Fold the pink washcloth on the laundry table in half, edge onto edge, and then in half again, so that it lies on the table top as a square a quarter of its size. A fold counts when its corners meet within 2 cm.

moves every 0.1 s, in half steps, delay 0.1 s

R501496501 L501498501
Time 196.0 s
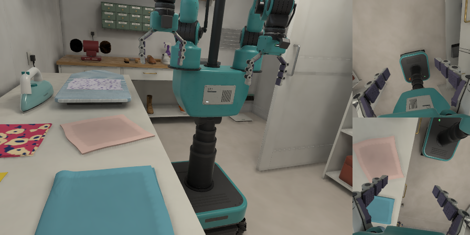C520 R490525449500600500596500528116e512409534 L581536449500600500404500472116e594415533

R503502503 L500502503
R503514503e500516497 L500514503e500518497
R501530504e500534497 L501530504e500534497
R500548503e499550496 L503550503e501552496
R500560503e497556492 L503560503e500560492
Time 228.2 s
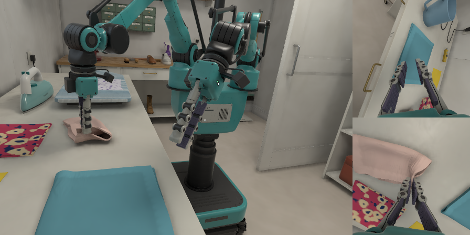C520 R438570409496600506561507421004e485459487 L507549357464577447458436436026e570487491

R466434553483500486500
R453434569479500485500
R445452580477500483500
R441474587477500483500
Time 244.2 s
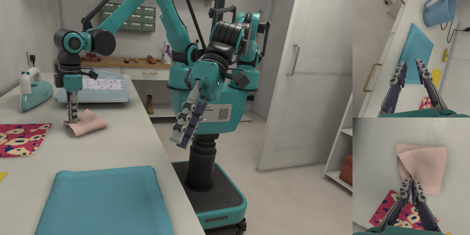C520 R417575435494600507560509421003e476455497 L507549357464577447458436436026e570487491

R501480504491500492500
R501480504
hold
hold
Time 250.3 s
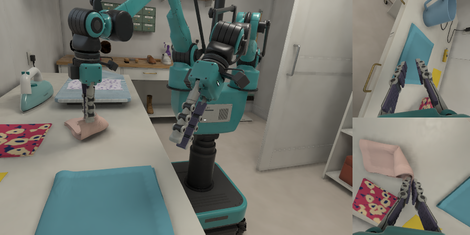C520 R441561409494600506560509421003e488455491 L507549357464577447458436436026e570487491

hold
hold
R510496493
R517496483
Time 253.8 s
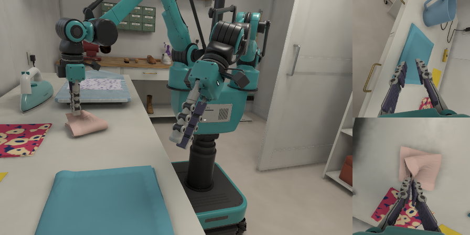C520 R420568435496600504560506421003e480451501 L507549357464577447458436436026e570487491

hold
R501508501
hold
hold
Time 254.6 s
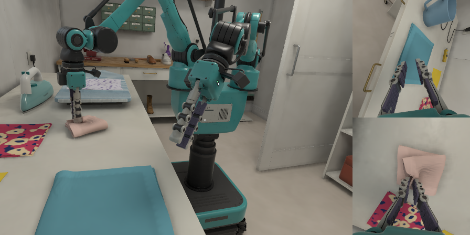C520 R420573435497600504560505420013e478453499 L507549357464577447458436436026e570487491

hold
hold
hold
R501492501
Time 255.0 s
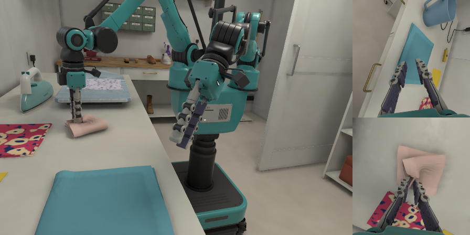C520 R420573435497600504560505420013e478453499 L507549357464577447458436436026e570487491

R501488501500500500493
R501488501500500500493
R503490503500500500493
R501494501499500501494
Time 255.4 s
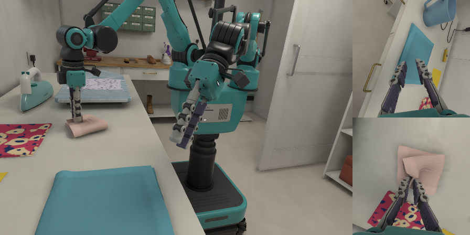C520 R420572435497600504560505420004e478453499 L507549357464577447458436436026e570487491

hold
hold
R503496503500500500500
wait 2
R500496503
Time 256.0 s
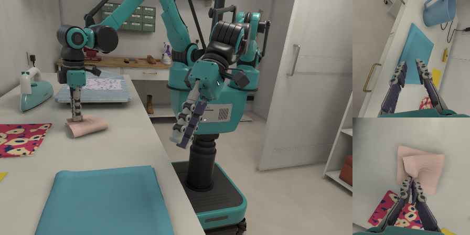C520 R420572435496600504560505420003e478453500 L507549357464577447458436436026e570487491

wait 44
R500492503499500499500
R497484506493500496500
R493472510487500490500
R488468516483500486500
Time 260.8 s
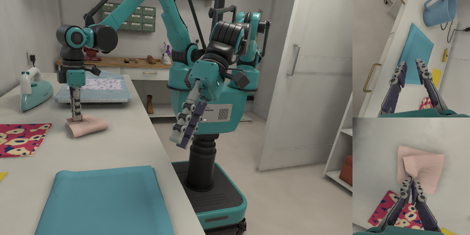C520 R420571435497600503560504420003e478452500 L507549357464577447458436436026e570487491

R485468521483500486500
R488476516486500489500
R493486510491500494500
hold
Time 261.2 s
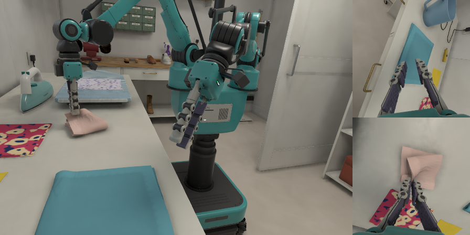C520 R417567438504600494560493421003e477450505 L507549358464577447458436436026e570487491

hold
hold
hold
R501484490504500504500
R501476479509500508500
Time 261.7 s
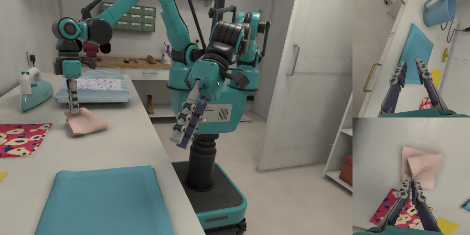C520 R417566438505600493560491421003e477450505 L507549357464577447458436436026e570487491

R499480469513500510500
R499496469514500511500
R497516477511500508500
R496530487507500507500
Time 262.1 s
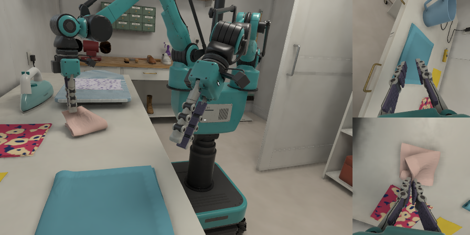C520 R417564434501600499560498420003e478451503 L508549357464577447458436436026e570487491

R497536494504500504500
R497534497
R500522500
hold
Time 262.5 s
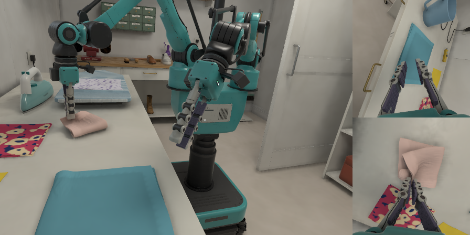C520 R416570432498600502560503420003e477454499 L507549357464577447458436436026e570487491

hold
hold
hold
R510472510499500499500
R522450518497500497500
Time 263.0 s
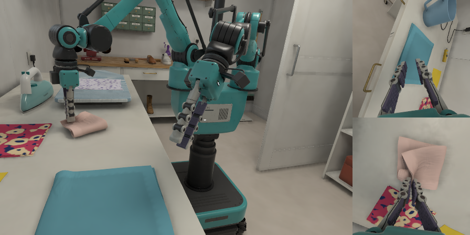C520 R416572432498600502560503420003e476455498 L507549357464577447458436436026e570487491

R542440535491500494500
R555448547489500492500
R548476552486500489500
R532504548486500489500
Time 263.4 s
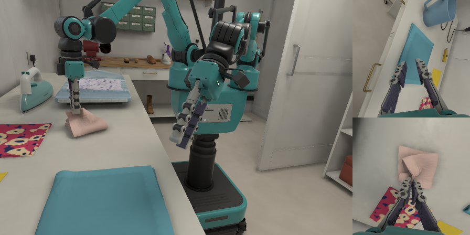C520 R421564436500600499560499420003e481449504 L507549357464577447458436436026e570487491

R506528537487500490500
R489538526489500492500
R472532509490500493500
R459520496493500493500
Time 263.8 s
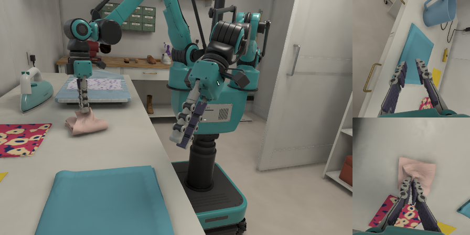C520 R424567442505600492560490421003e481447508 L507549357464577447458436436026e570487491

R455510489
R457504487
R472500489
hold
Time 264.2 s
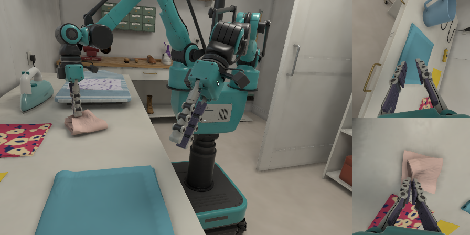C520 R417570441508599489560486421003e475451506 L507549357464577447458436436026e570487491

hold
R499496501
hold
hold
R500492503499500501527
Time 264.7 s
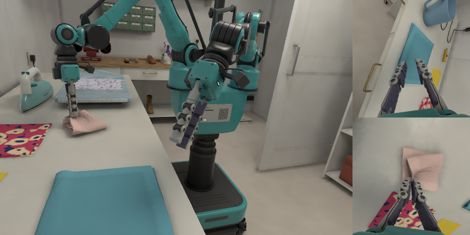C520 R415571440508599489560486421003e474452505 L507549357464577447458436436026e570487491

R500488503499500501531
R500484506
R500480508500500500540
R505466515503500503529
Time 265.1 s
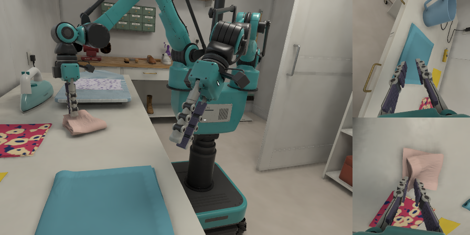C520 R415569440508599488560486421028e475451506 L507549357464577447458436436026e570487491

R512452525507500504515
R529448539509500506500
R542452549509500506500
R536468543506500506500
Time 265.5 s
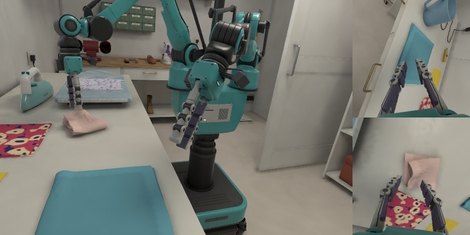C520 R417563444506599492560490421056e478448509 L507549357464577447458436436026e570487491

hold
R509492511
hold
hold
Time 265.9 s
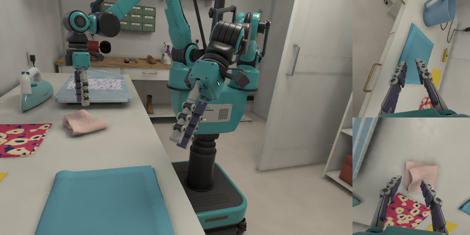C520 R421560448504600494560493421056e483444513 L507549357464577447458436436026e570487491

hold
hold
R504506504499490499490
R506518506497480497476
R509532508497466494500
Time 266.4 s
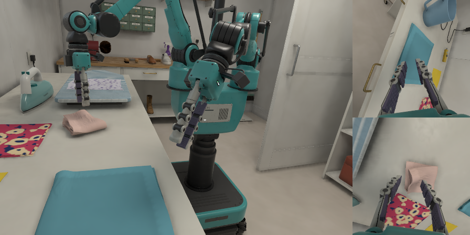C520 R421561448504600493562492422056e483444513 L507549357464577447458436436026e570487491

R510542510496458493476
R510546510496454493500
R510546510496458493500
R507542510496470496500
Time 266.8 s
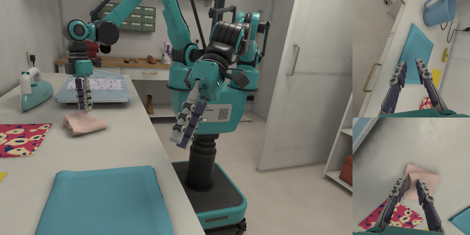C520 R422568449509599493577488438030e480446511 L507549357464577447458436436026e570487491

R506536506497482497492
R504524504500492500500
R504512501503498503491
R504504499503500506500
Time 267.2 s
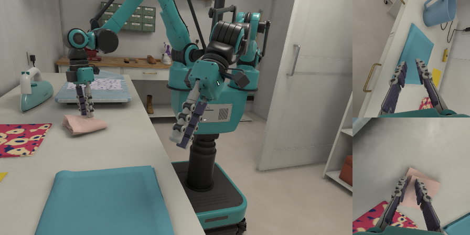C520 R423574450512599493583486446019e476449508 L507549357464577447458436436026e570487491

R507502496503500506493
R511498494503500506493
R513496496503500506500
R513496496503500506500
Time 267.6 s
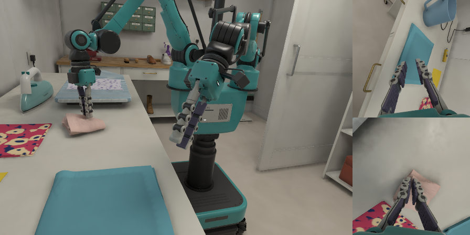C520 R424574449509599495584490446004e477449507 L507549357464577447458436436026e570487491

R511496494503500506500
R508494497
R506492500
R500482503
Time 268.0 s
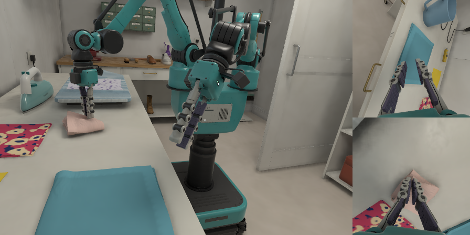C520 R426574448506600496584493446004e479449507 L507549357464577447458436436026e570487491

R496474504
R496474504
hold
hold
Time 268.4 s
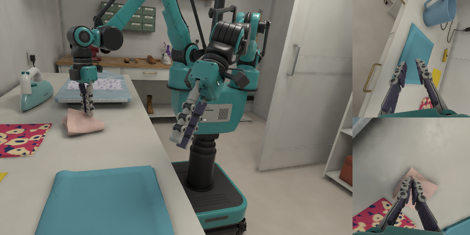C520 R425571448506600496584493446004e480448508 L507549357464577447458436436026e570487491

hold
hold
R509486506499514499500
R516476507497528497500
R523476514497540497500
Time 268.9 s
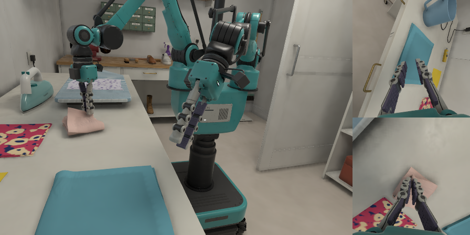C520 R425570449506600496582492443004e480447509 L507549357464577447458436436026e570487491

R526486517496544496500
R521502515496546496500
R513514510494544494500
R504520507496534496500
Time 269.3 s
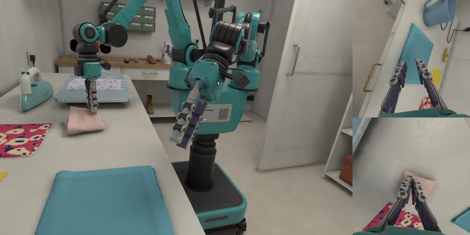C520 R429569451507599492566490426004e483445512 L507549358464577447458436436026e570487491

R499520504496520496500
R497514503
hold
hold
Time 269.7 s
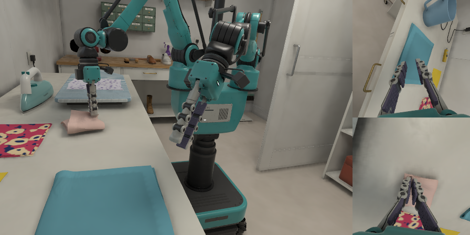C520 R429572451508599489557487419004e481446511 L507549357464577447458436436026e570487491

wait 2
R501494501500500500526
R501490501500500500528
R500488503
R499484504500500500527
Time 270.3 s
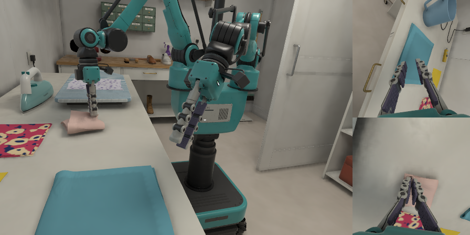C520 R429572451508599489557486419007e481446511 L507549357464577447458436436026e570487491

R496472507501500501500
R489454509503500503526
R472426512506500506500
R451406514510500510535
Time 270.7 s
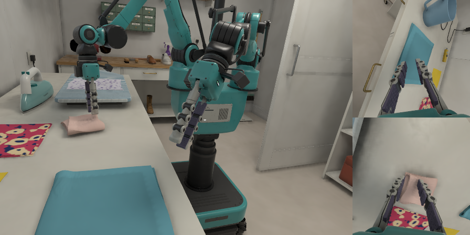C520 R428569451508599490557487419045e483444513 L507549357464577447458436436026e570487491

R430398518514500511500
R421406521516500512500
R438434518513500510500
R463462512
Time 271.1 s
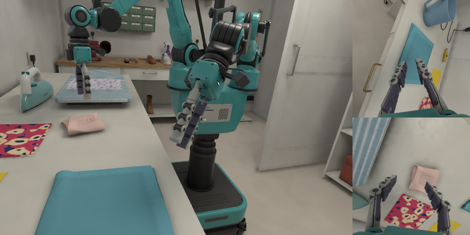C520 R419554454503600496557495418080e486442517 L507549357464577447458436436026e570487491

hold
hold
hold
hold
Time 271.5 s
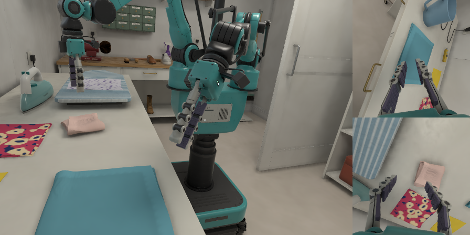C520 R414550455500600500557500418080e486442517 L507549357464577447458436436026e570487491

R506512491500500500484
R510532479500502500460
R516554463
R519566454500504500500
R522566454500504500500
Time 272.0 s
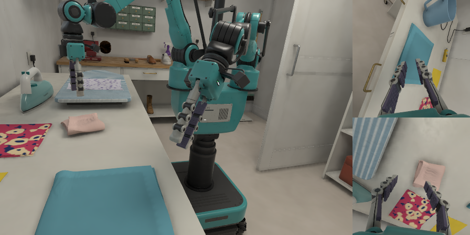C520 R415555452500600500557500418067e484443514 L507549358464577447458436436026e570487491

R519558460500504500500
R514538474
R508520486
hold
